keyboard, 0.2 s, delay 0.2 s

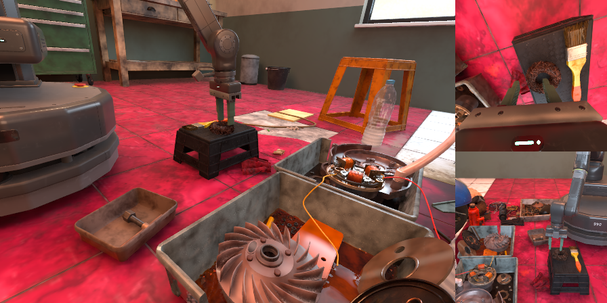R 4 196 744, 8 100 5, -57 0 82, 48. Camera 378, 2 39 92, 100 -5 0

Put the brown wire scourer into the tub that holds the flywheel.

> f7
